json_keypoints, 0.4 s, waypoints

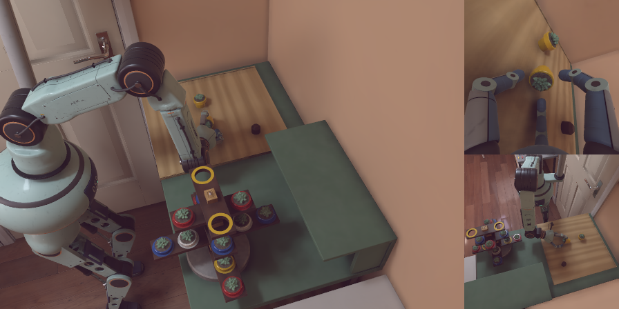R 455 170 41, 16 91 -38, 89 4 46, 64, tips 0 -40 147, 34 20 146, -35 20 147. Base. Camera 473 -900 1130, 4 65 -76, 99 -11 -4
{"arm": {"points": [436.1, 60.4, 86.8, 417.6, 168.0, 21.7, 492.0, 171.4, 60.4], "thumb": [0.0, -39.9, 146.6], "index": [34.4, 20.2, 146.2], "middle": [-34.9, 19.8, 146.5]}, "base": [0.0, 0.0, 0.000]}

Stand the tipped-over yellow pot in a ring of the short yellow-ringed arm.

{"arm": {"points": [437.4, 76.8, 82.0, 428.9, 184.8, 21.4, 485.6, 186.9, 51.0], "thumb": [0.0, -31.3, 145.7], "index": [27.4, 15.8, 145.3], "middle": [-26.9, 15.4, 145.6]}, "base": [-0.7, -0.4, 0.000]}
